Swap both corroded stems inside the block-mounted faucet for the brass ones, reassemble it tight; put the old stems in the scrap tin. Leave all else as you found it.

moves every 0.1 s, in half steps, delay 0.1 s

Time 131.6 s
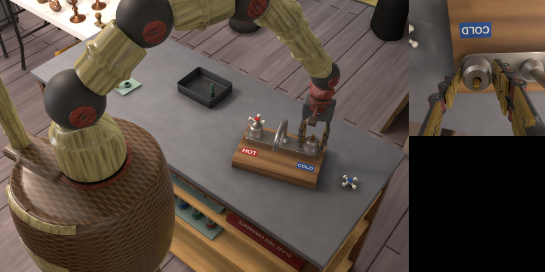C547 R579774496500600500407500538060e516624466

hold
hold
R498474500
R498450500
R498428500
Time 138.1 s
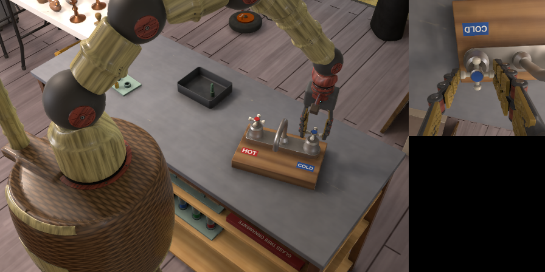C547 R579763496500600500408500539054e514616465

R494518497
hold
hold
R494508499
R496502499500500500516
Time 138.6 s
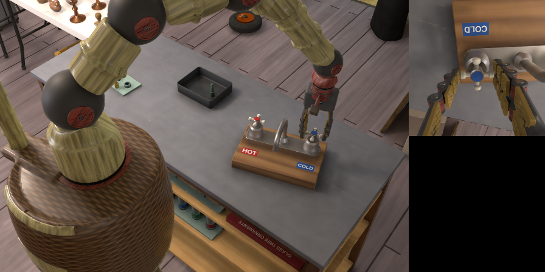C547 R579763496500600500408500539054e514617465

R496500499
R496498499
hold
hold
hold
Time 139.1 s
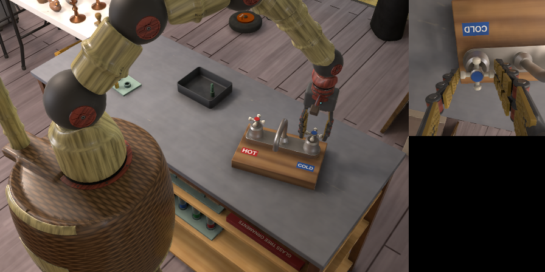C547 R579764496500600500408500539064e514616465

hold
hold
hold
hold
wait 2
R498476500
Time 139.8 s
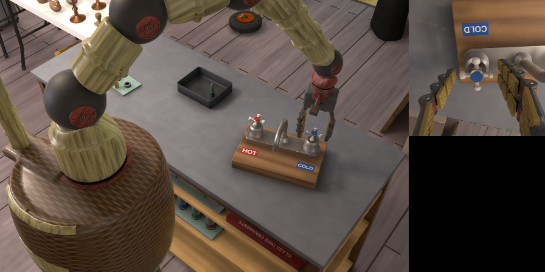C547 R579763496500600500408500539070e514616465

R496454499
R496428501
R488416500
R473400508
R451396517
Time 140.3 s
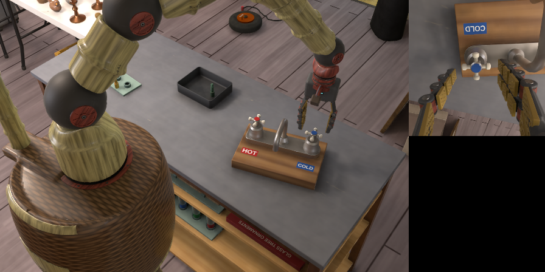C547 R578749496500600500408500539070e508603463

R423410529
R403434538
R388468544
R384496546
R387530542
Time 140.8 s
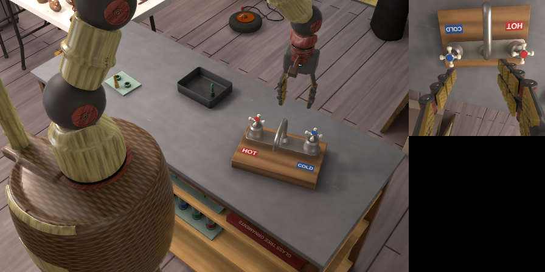C547 R557733505501600500408501539070e492588466

R397552537
R417574530
R438584523
R464574511
R485552504
